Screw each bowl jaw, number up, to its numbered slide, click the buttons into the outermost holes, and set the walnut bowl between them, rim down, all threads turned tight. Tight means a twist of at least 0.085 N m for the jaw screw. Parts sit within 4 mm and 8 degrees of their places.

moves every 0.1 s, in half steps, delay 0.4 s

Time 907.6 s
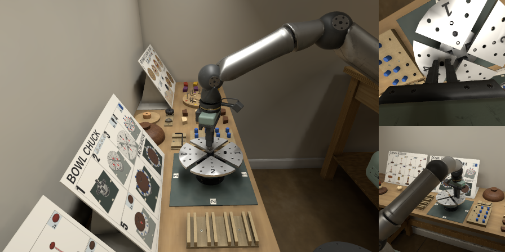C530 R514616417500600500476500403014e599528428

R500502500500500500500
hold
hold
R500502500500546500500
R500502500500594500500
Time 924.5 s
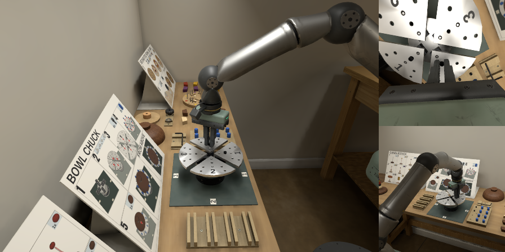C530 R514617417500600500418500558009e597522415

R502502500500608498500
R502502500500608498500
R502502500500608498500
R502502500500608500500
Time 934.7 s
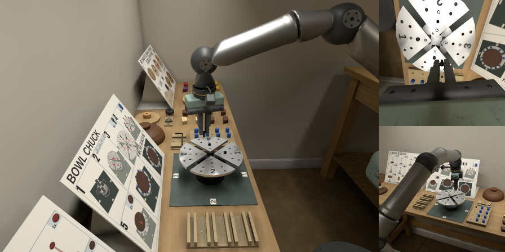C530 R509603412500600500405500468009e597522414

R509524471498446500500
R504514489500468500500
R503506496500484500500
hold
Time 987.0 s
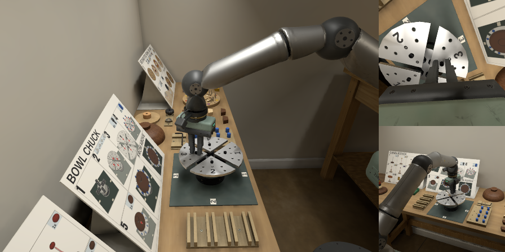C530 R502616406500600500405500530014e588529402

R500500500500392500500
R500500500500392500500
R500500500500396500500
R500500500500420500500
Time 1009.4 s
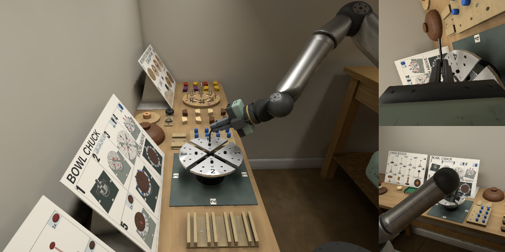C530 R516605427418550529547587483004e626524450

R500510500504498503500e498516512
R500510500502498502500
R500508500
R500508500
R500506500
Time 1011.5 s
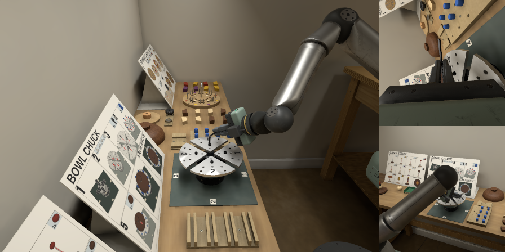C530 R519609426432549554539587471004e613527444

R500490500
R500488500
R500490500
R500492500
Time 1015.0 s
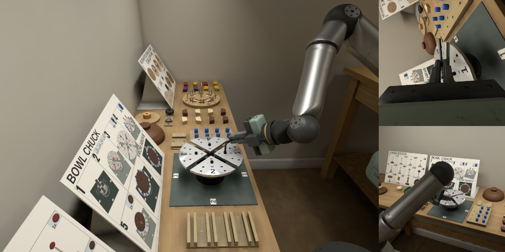C530 R531609414435549559537587468004e611525439

R503500496500512502500
R500500500500496502500
R495500503500482500500
R495500503498480500500e523494522
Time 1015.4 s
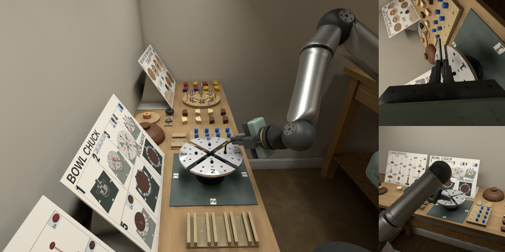C530 R532609412448549570531587462004e604527434

R495500503500484500500
R498496502
R498492500500498500500
R500490500
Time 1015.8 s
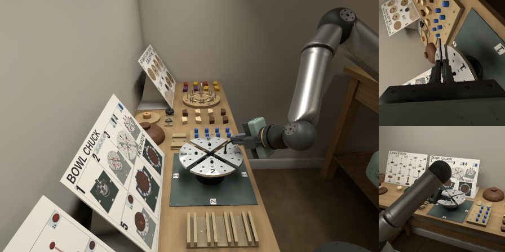C530 R532609413444549567532587463004e605527434

R500488500
R500490500
R500492500
hold
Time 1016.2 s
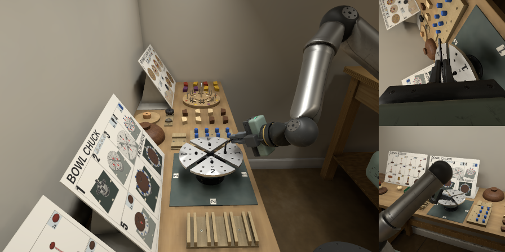C530 R532608413440549563534587465004e608525436

hold
hold
R494496499498494502500
R485492495496486501500
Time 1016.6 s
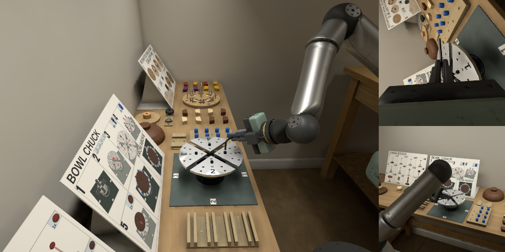C530 R532606413440549563534587465004e609524436

R458494485498464500500
R432500472500442498500e527506533
R431502464502436498500e524512537
R446500460504442501500e519514532
R470502471502462502500e512514522
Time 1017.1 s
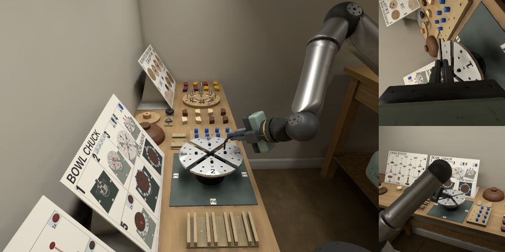C530 R530605413437549560535587466004e611523437

R488506486500482502500e508512515
R497506495500492500500
hold
hold
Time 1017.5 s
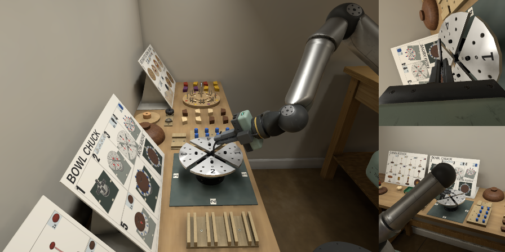C530 R517605405418549529547587486004e615525443

hold
hold
R502504500500502502500
R502508500500504502500
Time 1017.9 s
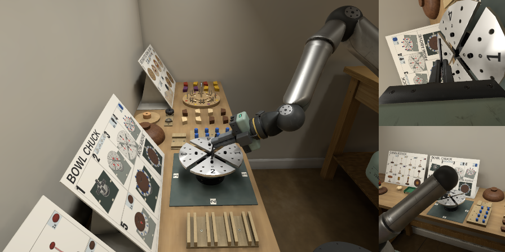C530 R515606403416549522548587490004e616526445

R500510500
R500508500
R500506502
R500506500
R500506500
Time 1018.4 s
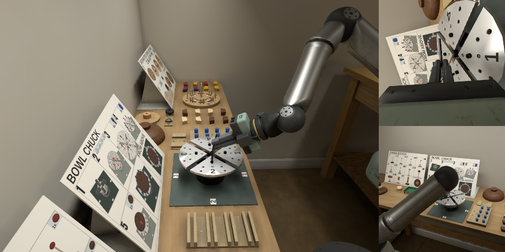C530 R515606403415548523547588489004e615527445

R500504500500502500500
R504504499500514500500
R509500497500526500500
R509500497500530498500
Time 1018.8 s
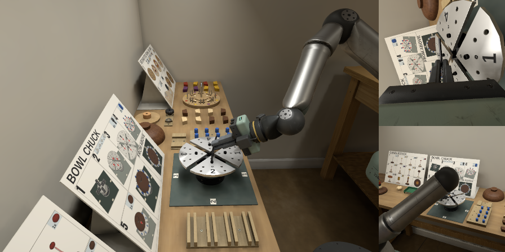C530 R515608404415548523547588489004e614528446

R509500495500528498500
R509500495500526500500e469510477
R507500495500524500500
R507500497500518500500
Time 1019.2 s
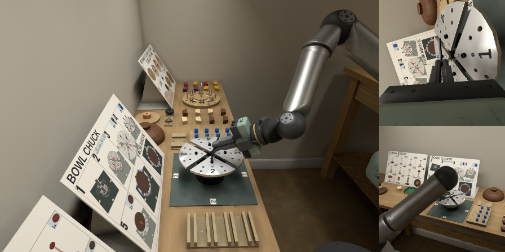C530 R516609403418548532545588484004e611529443

R504500499500512500500
R500500500498498500500
R496500501498484500500
R493500503500480500500
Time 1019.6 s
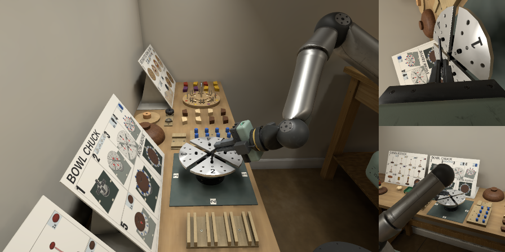C530 R518609403427548548542588476004e604530436

R494498501500484500500
R496496501500490500500
R498492500
R500490500
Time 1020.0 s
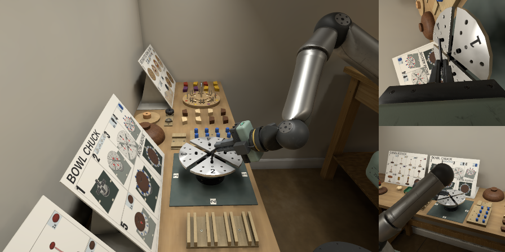C530 R518609403426549546542587476004e605529437

R500488500
R500490500
R500492500
hold
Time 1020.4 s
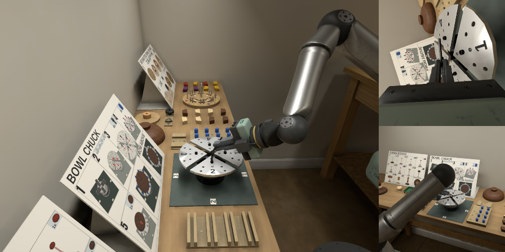C530 R517608403422549540544587480004e608528439

hold
hold
R500498502
R493496507
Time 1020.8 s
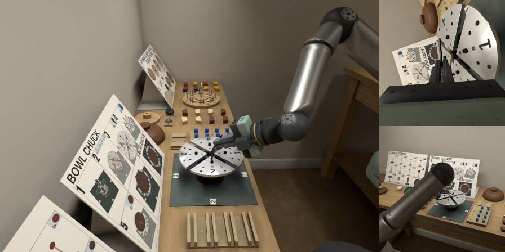C530 R517606403422549540544587479004e609526439

R471500530500496500500e505512517
R451506551500494500500e507522528
R448502554500492502500
R456494541
R476496524502496500500
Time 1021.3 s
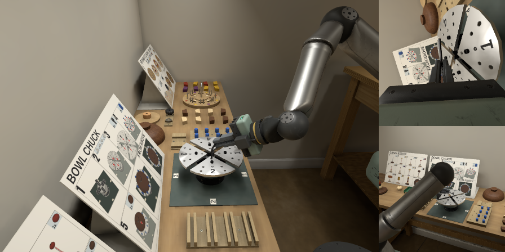C530 R516605404422549540544587479004e609526439

R490504509
hold
hold
hold
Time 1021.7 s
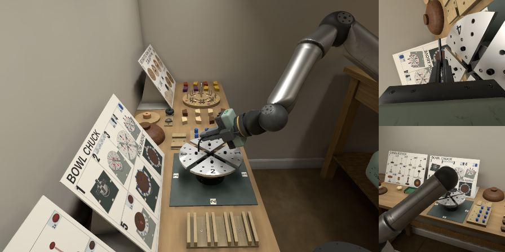C530 R506605414420548537544588482004e610530443

hold
hold
R502506500500502500500
R502510500
R500508498500502500500
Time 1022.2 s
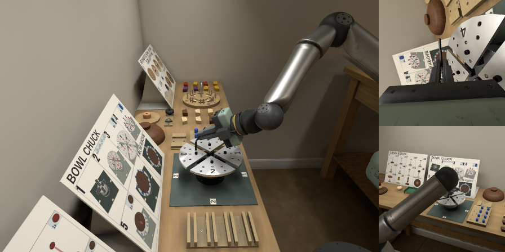C530 R505606415420548536545588483004e610530443

R500506500
R500508500
R500506500
R500504500
R500504500500502500500
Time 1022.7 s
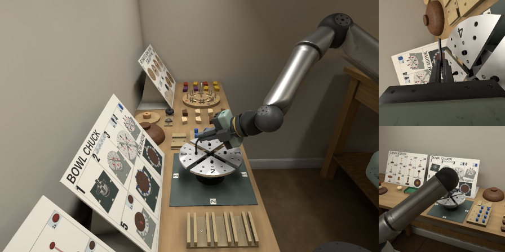C530 R505607415421548537545588482004e609531443

R504502499500514500500
R507500495500526500500
R509500495500528500500e470510475
R509500495498528500500e471512479
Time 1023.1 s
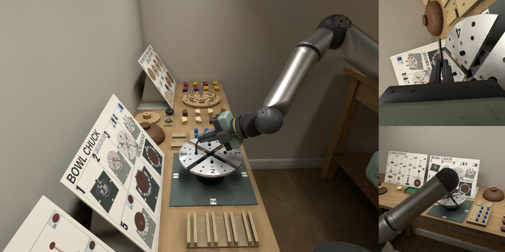C530 R505608415421548538544588482004e609532443

R507500495498526500500
R507500495500524500500
R505500495500520500500
R505500497500512502500
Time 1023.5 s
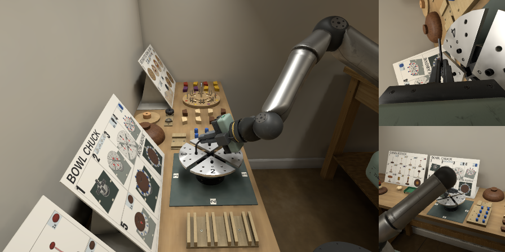C530 R506609414428548550541588476004e604533439

R500500500500496502500
R495500503498482500500
R493500503498480500500
R496498501500484500500
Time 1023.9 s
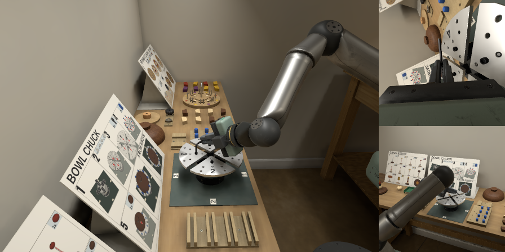C530 R508609413438548562536588468004e598535434

R498496500
R498494500500496500500
R500490500
R500486500
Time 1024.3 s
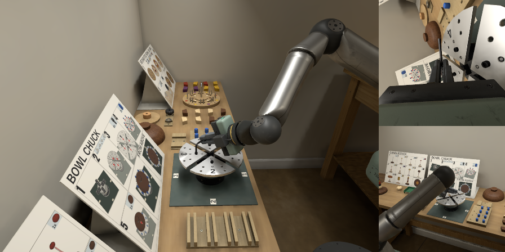C530 R507609414432548556538588471004e601533436

R500490500e504500503
R500494500
R500496500
hold
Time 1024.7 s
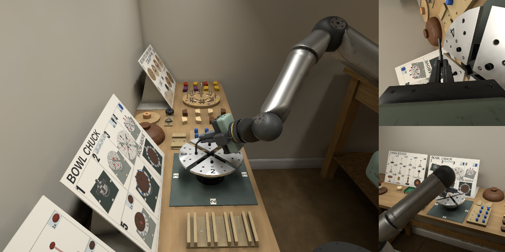C530 R507607414430548553540588473004e603532437

hold
hold
R499492504512494492500
R496484510523484482500
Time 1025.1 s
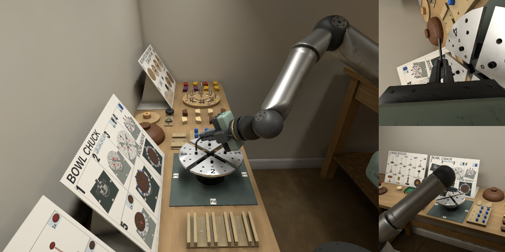C530 R507606414430548553540588473004e604532438

R492478521542470467500
R487478538558460455500e520458479
R484482548566454448500e517462481
R482490558570450445500e514468480
R478498559572448443500e509476483
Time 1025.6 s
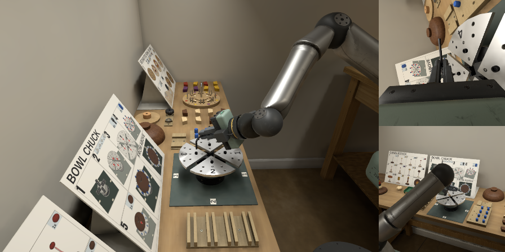C530 R506604415430548553547587483004e605529436

R478508559570446445500e506486487
R477514551563436450500e512486498
R478516545557424453500e519486507
R481520541554420456500e519490509
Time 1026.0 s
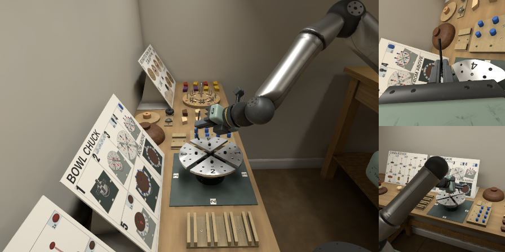C530 R503600425430548553571557542004e608520431

R481526537552416458500e510496504
R484530536553414462500
R484532536553414464500
R483540538552414466500
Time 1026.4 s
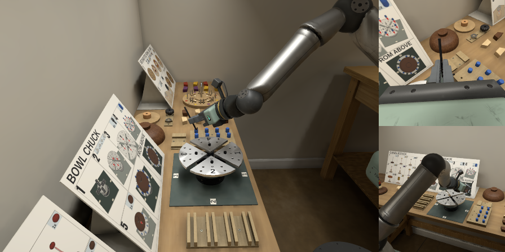C530 R497603437425551542548499588004e611517430

R483544540552414468500
R486558546552414468500
R486568546550416466500
R486578544542432469500e444586507
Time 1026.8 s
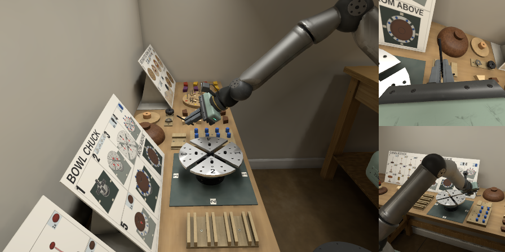C530 R493609445423562515480455587004e610518430

R489578539531448475500e447586501
R492560523519468483500e464566500
R498538512510486491500
R501516504505496497500
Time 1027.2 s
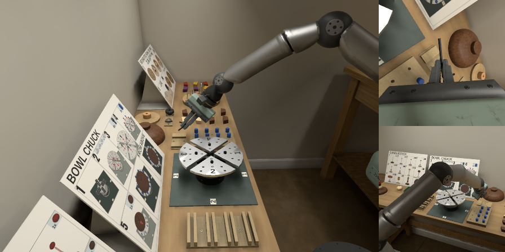C530 R490622455438579496425442532004e601531434

R500504500
R498500498500500500500
hold
hold
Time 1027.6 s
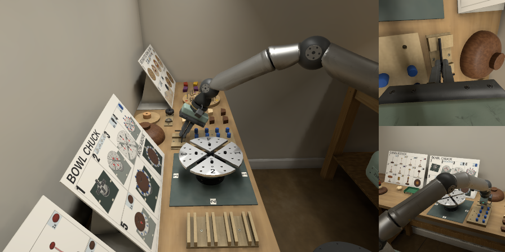C530 R488635461452587494413451500004e593546434

hold
R500504500
R500506500
R500508500
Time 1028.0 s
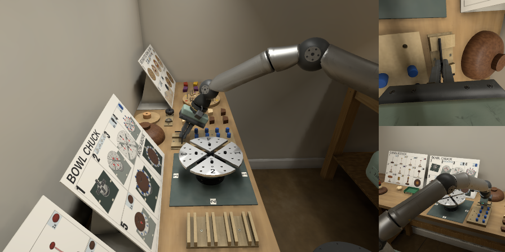C530 R488636461452588495412452499004e593546434

R500508500
hold
R500502500500500500510
hold
hold
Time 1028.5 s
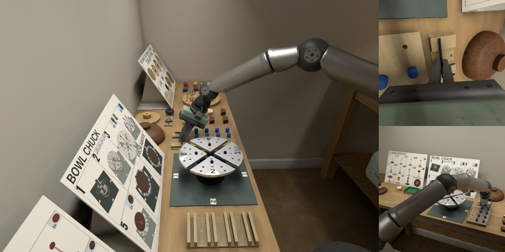C530 R488637461452588495412452499004e592547434

hold
hold
hold
R506492501
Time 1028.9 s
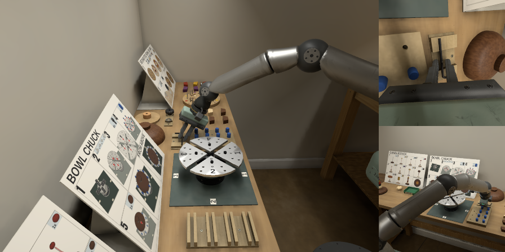C530 R488638461452587495412452499014e592547434

R514478502
R528444505
R543414509496506499500
R550398515486526498500
R552400517472546497514
R550422515460566495500
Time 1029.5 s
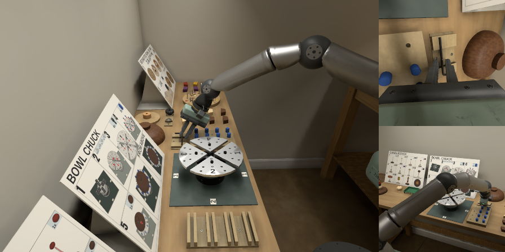C530 R490634461452587495412452499014e594545434

R551452513449580489500
R559490498437576475500
R575518486431568466500
R584540482444574462500
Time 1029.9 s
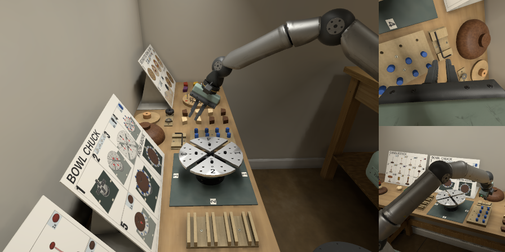C530 R501612464451587494416455529028e604527433

R585554476462584461500
R577558477483594467500e492464440
R569558487500598474500
R554548491511590482500
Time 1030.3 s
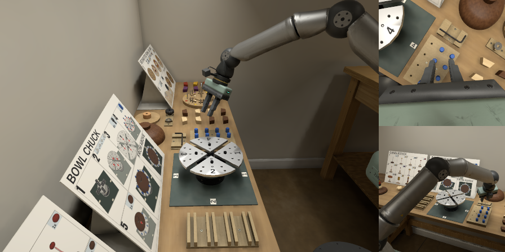C530 R516612464462590479445497584028e608522433

R541540497516576489500
R524530500515550492500
R510518502513526496500
R504510503509512497500
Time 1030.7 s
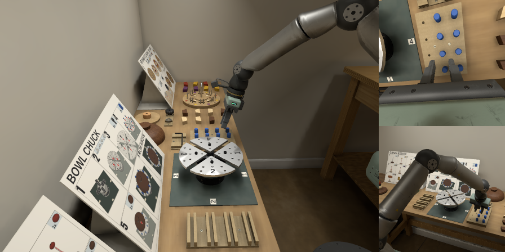C530 R532624460472596493515511598028e607515422

hold
hold
hold
hold
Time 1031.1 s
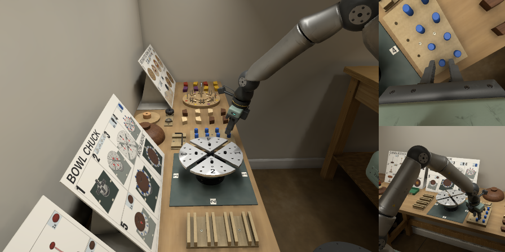C530 R537630460477597512547501588028e603513409

R498514500
R498526500
R500524500
R500516500
hold
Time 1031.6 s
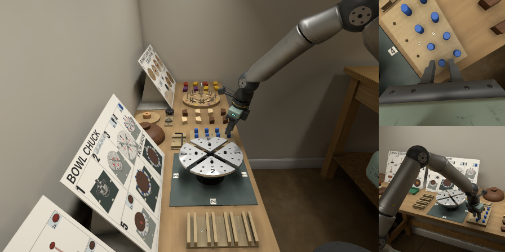C530 R537630460477597513547500588028e602514407

R500502500
R502500500498500500472
R500500500
hold
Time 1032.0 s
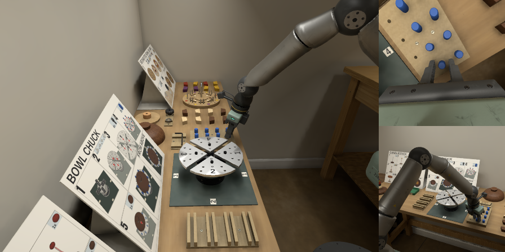C530 R537635460477597513547500588028e600516409

hold
hold
hold
R500492500
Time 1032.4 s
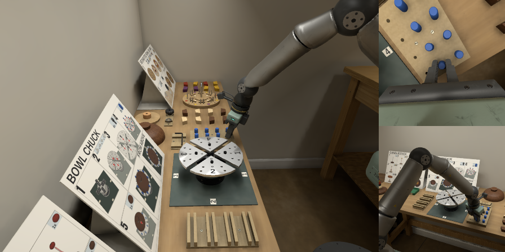C530 R537635460477597512547500588015e600516409

R500478498500498500500
R505452485500492500500
R508430465500488500500
R509426435500484500500
R509434408500480500500
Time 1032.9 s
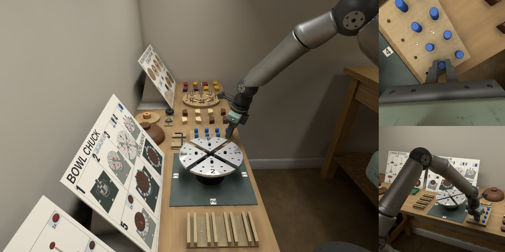C530 R537634460477597512547500588015e600516409

R506446395498480498500
R500458391498480498500
R495470386500480500500
R493476383500482500500
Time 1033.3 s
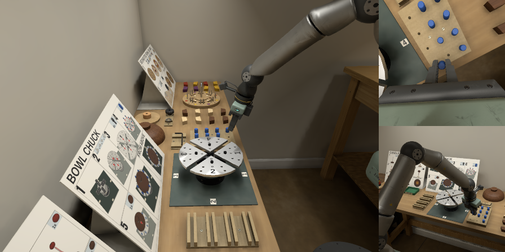C530 R538621452476597510539500592015e608507403

R487486382498482500500
R483496386498482500500
R482508402500486500500
R484516424502488500500e490508466
